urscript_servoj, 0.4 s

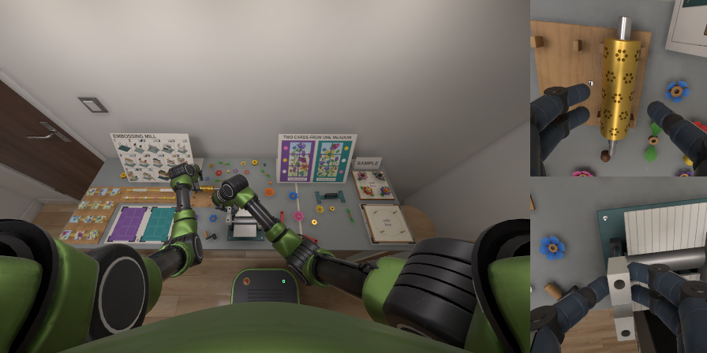R joints -44 14 89 26 -77 136, 419 170 150, -1 -5 -100, -2 -100 5, 13, tips 0 -14 145, 12 15 146, -12 16 146. L joints 18 14 77 15 -53 157, 601 366 76, 0 0 -100, 100 -1 0, 52, tips 0 35 145, 12 -34 147, -12 -34 146. Torso joints 746. Base. Head 0 57. Camera 104 2 938, 54 0 -84, 0 -100 0
servoj([-0.7748, 0.2499, 1.5578, 0.4547, -1.3352, 2.3687]) # right
rq_move(229) # right
set_thumb([0.000, -0.014, 0.145]) # right
set_index([0.012, 0.015, 0.146]) # right
set_middle([-0.012, 0.016, 0.146]) # right
servoj([0.3121, 0.2437, 1.3425, 0.2553, -0.9222, 2.7391]) # left
rq_move(150) # left
set_thumb([0.000, 0.035, 0.145]) # left
set_index([0.012, -0.034, 0.147]) # left
set_middle([-0.012, -0.034, 0.146]) # left
set_torso([0.746])
set_base([0.000, 0.000, 0.0000])
set_head([-0.0001, 1.0002])

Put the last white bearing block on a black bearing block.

servoj([-0.7708, 0.2452, 1.5354, 0.4633, -1.3110, 2.3582]) # right
rq_move(254) # right
set_thumb([0.000, -0.002, 0.140]) # right
set_index([0.012, 0.003, 0.141]) # right
set_middle([-0.012, 0.006, 0.143]) # right
rq_move(151) # left
set_thumb([0.000, 0.036, 0.145]) # left
set_base([0.000, 0.000, -0.0001])
